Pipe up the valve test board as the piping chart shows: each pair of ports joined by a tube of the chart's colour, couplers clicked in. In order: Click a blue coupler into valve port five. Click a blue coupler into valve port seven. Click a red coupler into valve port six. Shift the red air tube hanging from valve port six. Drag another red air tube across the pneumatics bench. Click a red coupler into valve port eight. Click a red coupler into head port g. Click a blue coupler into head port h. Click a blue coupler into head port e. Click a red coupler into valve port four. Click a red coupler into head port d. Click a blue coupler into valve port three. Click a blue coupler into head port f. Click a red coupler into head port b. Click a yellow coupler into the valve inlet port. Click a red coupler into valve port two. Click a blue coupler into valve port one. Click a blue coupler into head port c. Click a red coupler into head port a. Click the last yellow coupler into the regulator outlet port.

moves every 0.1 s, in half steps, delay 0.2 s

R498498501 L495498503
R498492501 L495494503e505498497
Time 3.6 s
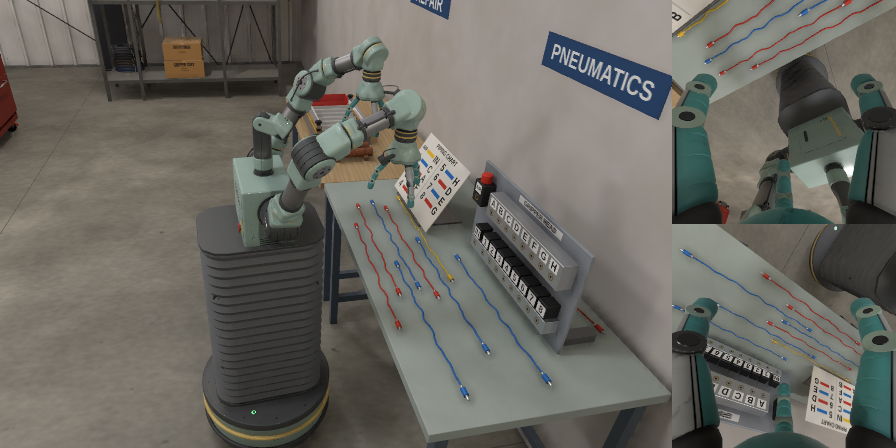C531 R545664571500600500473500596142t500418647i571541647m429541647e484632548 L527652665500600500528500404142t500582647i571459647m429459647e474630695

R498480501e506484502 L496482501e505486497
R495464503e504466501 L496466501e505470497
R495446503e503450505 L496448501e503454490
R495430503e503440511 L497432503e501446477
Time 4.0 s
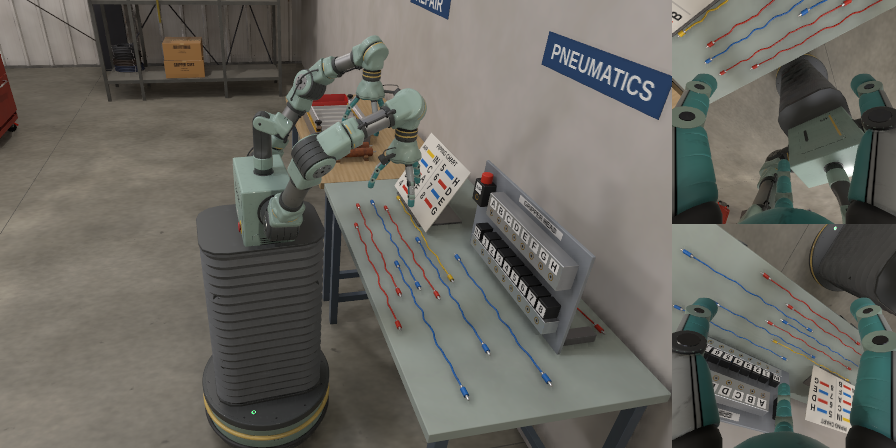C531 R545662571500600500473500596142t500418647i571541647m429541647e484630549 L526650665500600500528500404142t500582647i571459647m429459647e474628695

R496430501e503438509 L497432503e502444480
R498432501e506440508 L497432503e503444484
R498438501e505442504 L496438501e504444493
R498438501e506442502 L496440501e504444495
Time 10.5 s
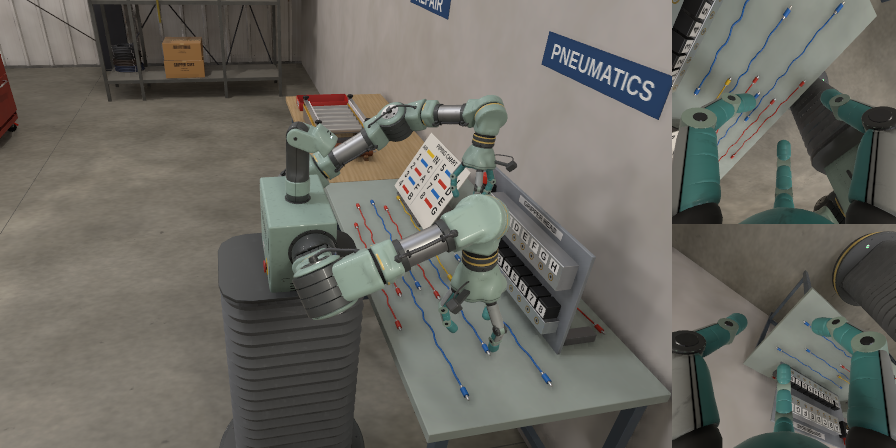C531 R566668428516599500461506592067t500451647i533519647m467519647e492640418 L598673569493598483488483402068t500549647i533481647m467481647e545636615

R528602496491452487500t500512500i495497500m505497500 L548630466465506498500t500488500i495503500m505503500
R537588517490450484500t500513500i496497500m504497500 L543630463465502498500t500487499i495503499m505502499
R543576530490452484500t500507499i498499499m502499499 L537632461463498497500t500487500
R546564541489452482500t500505498i490494496m510494496 L532632457463494497500t500495498i491505497m509505497
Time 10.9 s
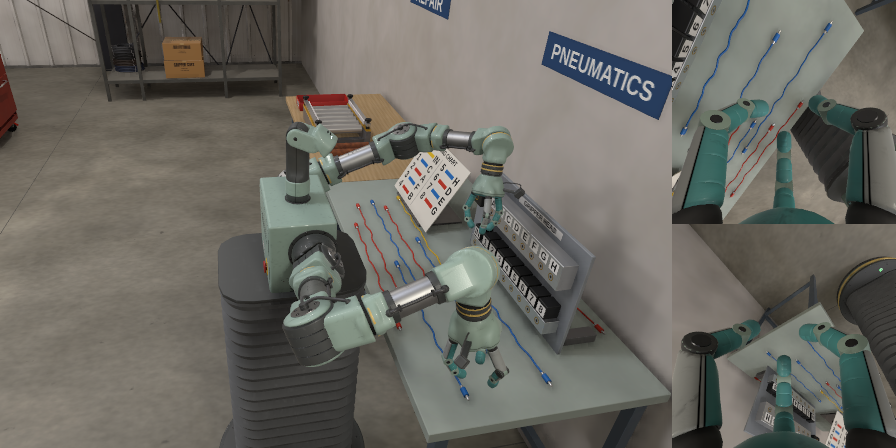C531 R570686424523597502440512579041t500466647i523513647m477513647e491655412 L607693563492594467482466407042t500535647i523487647m477487647e553653619

R548552548489452482500t500503500i499500500m501500500 L528634454461490497500t500498500i499500500m501501500
R550542557489454480500t500504499i495498498m505498498 L524634455461484499500t500495499i496502499m504503499
R550532561487454479500t500511496i489494494m511494494 L518636453461480499500t500488497i490506495m510506495
R551524568487454479500t500499500i501501500m499501500 L513636456462474501500t500499500i501500500m499500500
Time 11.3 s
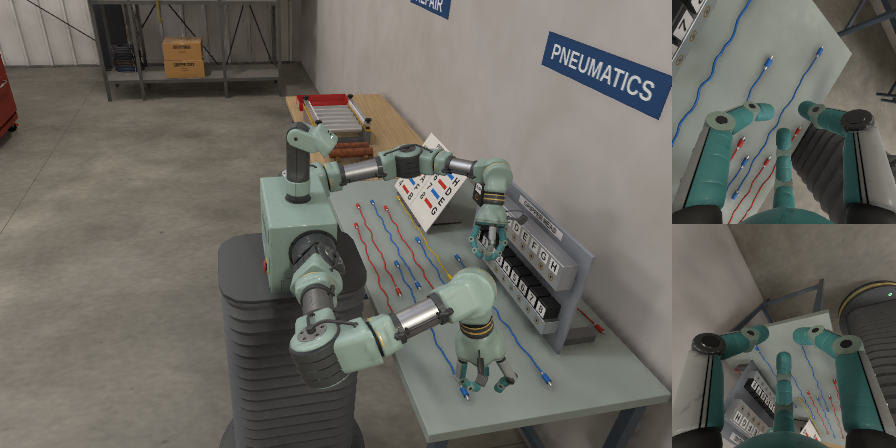C531 R578696429531595503423523559029t500474646i518510645m482510645e495663410 L613714556494586449484449415029t500526646i518489646m482489646e556673623

R551516572485454479500t500503499i497498499m502498499 L506638458464470502500i506497502m494497502
R550508576485456479500t500497503i509505504m491505504 L498640464466464502500t500505502
R547502579485456479500 L493638469470462503500
R544494582484456476500t500498502 L487628473474464505500
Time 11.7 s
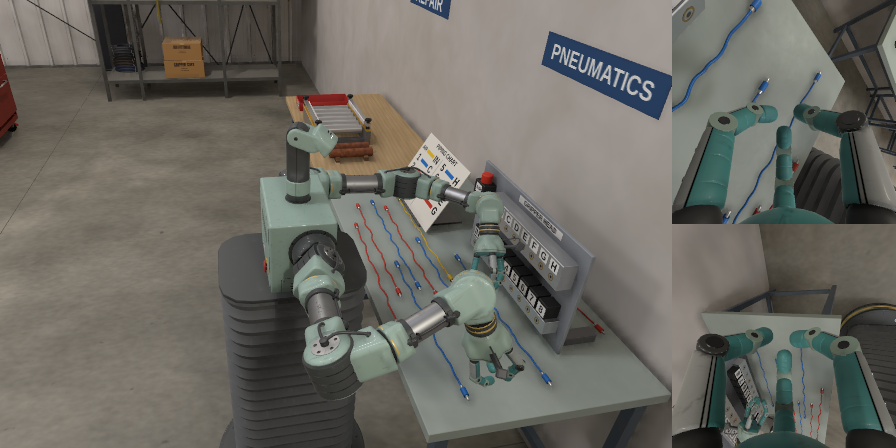C531 R587700440540592506414535537020t500478644i514508643m486508643e502668410 L616736548502574433496433426027t500523646i518490645m482490645e555695627

R542488584484458476500 L485612474480472504500
R539484585483458474500 L489588480489482503500
R535480586483460474500e591574523 L493562483
R530478580484462476500e584560527 L497536489
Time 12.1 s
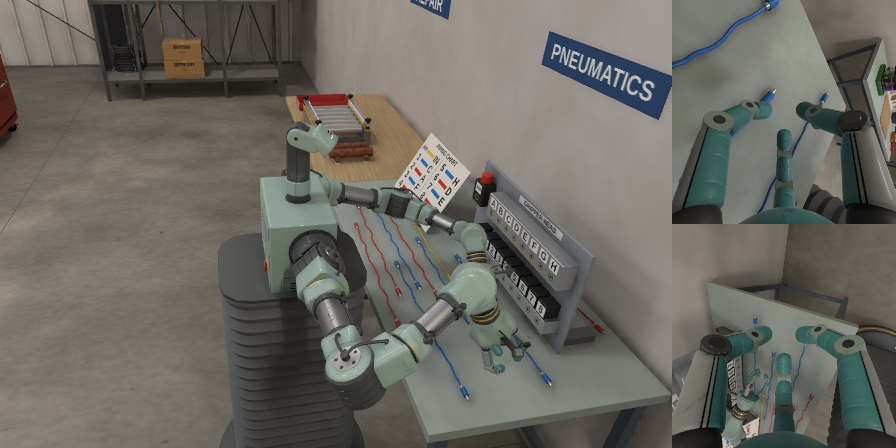C531 R595700454550586509414549509031t500476647i520512646m480512646e514678411 L615758543514564424511423437031t500524646i520488646m480489646e550712629

R524476572485466479500e570544525
R516478559488474484500
R510482545491482487500
R505488526494490492500
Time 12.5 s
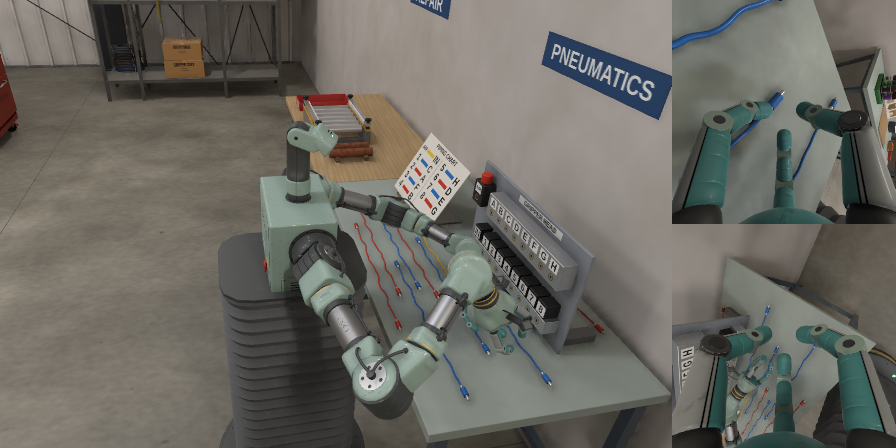C531 R600697465557581512419558490031t500476647i520512646m480512646e525685415 L615763541515564424512423438031t500524646i520488646m480489646e550715627

R500492513
hold
hold
hold
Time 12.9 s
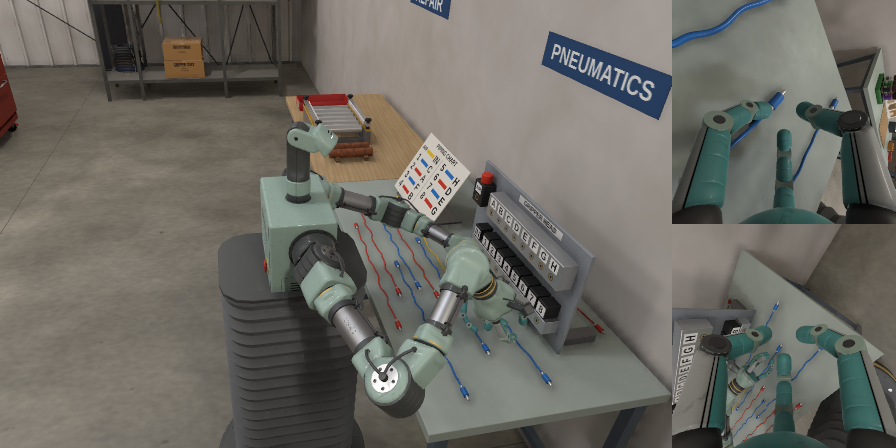C531 R601695469560579513423561484031t500476647i520512646m480512646e528687416 L615763541515564424512423437031t500524646i520488646m480489646e550715627

hold
R497496503
R494496505 L495494503
R494494505 L493494504
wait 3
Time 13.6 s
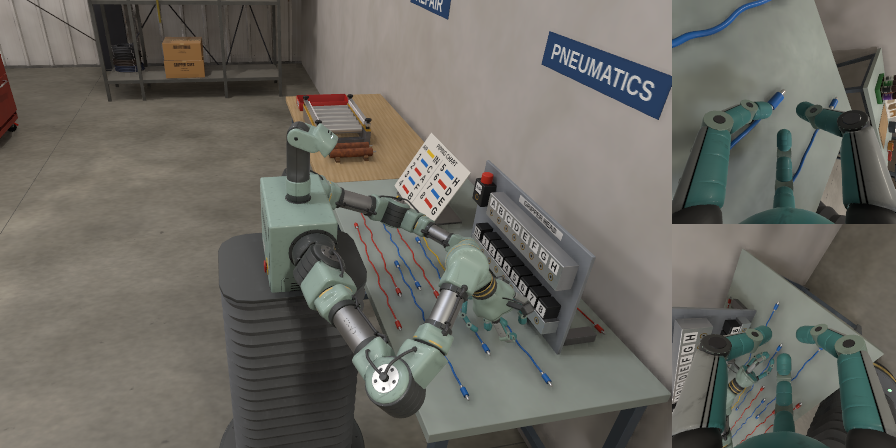C531 R601695469560579513423561484031t500476647i520512646m480512646e528687416 L615763541515564424512423437031t500524646i520488646m480489646e550715628

L500504492500498500500
L504512480
L505520468500496500500
L507524462499496498500
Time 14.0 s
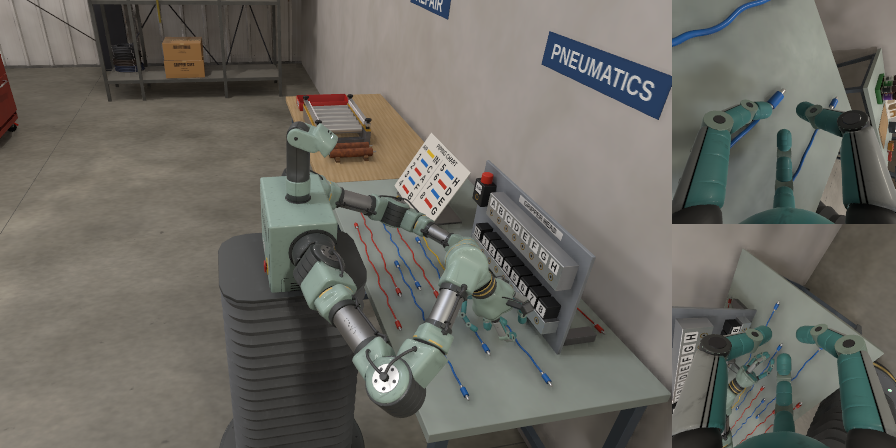C531 R601695469560579513423561484031t500476647i520512646m480512646e528687416 L615764540515564424513423438031t500524646i520488646m480489646e550716627

L505528462
L503530468501496498500
L503530476
L500526485500498500500t500498500i498501500m502501500
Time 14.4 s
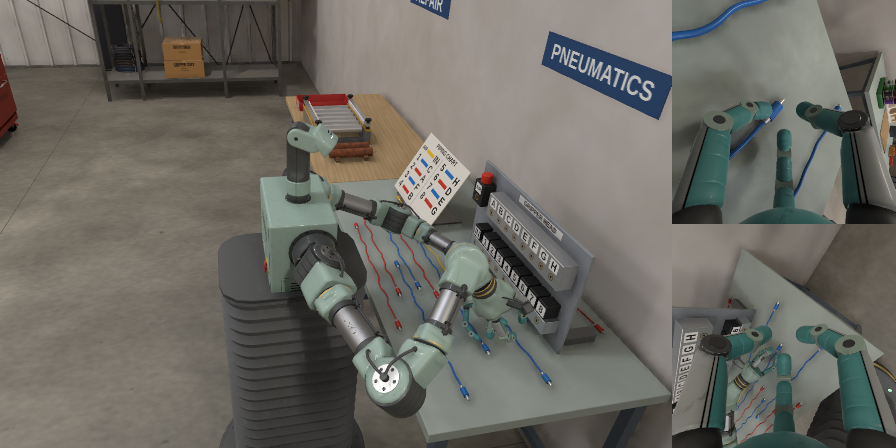C531 R601695469560579513423561484031t500476647i520512646m480512646e528687416 L617768535517563424513423438031t500524646i520488646m480489646e550718620

L500520494t500496499i496502499m504502499
L497516497t500497500i498501500m502501500
L496512501t500498499i498501499m502501499
L496510501t500494497i492505496m508505496
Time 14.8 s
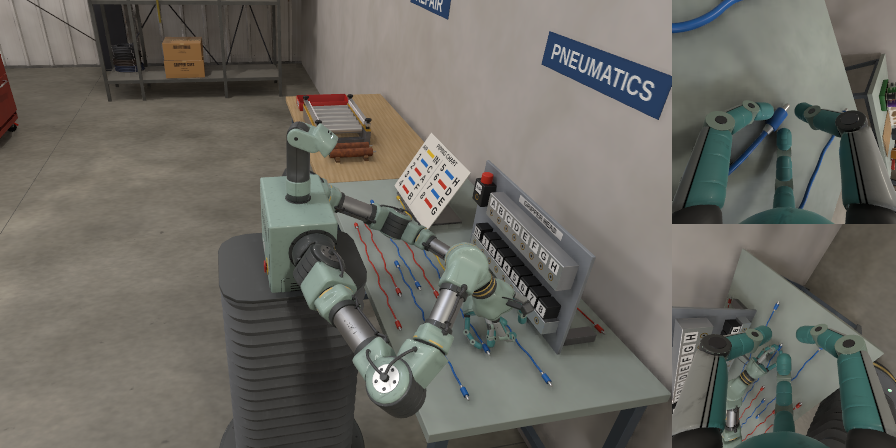C531 R601695469560579513423561484031t500476647i520512646m480512646e529687416 L617772532517563425514423438025t500521646i518490646m482490646e550720617

Lt500499500i499500500m501500500
L498502501t500496499i494503498m506503498
Lt500492497i489506495m511506495
Lt500491496i488506494m512506494
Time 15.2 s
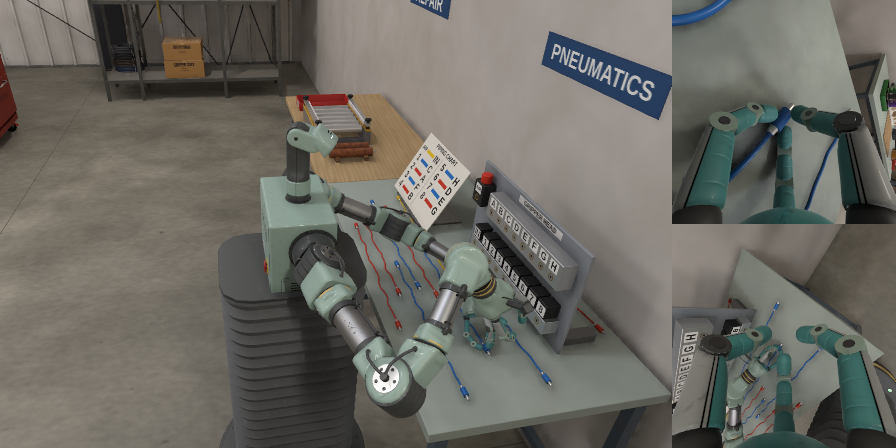C531 R601695469560579513423561484031t500476647i520512646m480512646e529687416 L617774532517563425514423438018t500517645i515492644m485492645e549721616

Li488505494m512505494
Lt500496498i487505493m514505493
hold
L496494501i486504493m513504493
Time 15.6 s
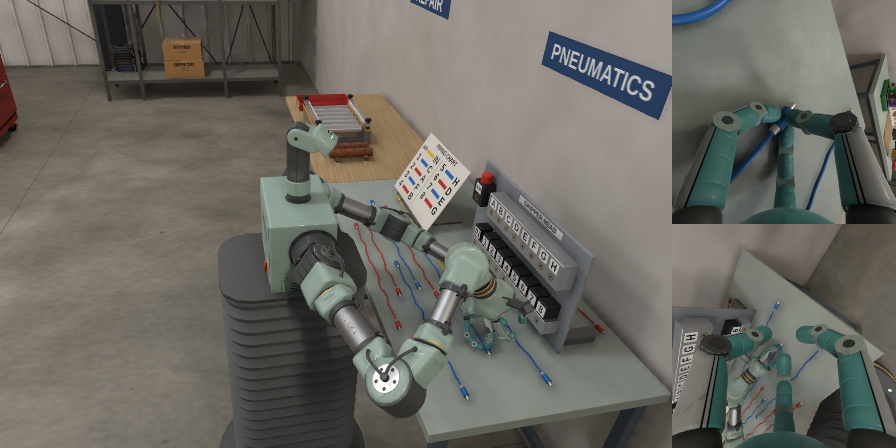C531 R601695469560579513423561484031t500476647i520512646m480512646e529687416 L617774532517563425514423438010t500511642i513495644m487496644e549721616

L496486501
L496476501
L497464503m513503493
L497456503
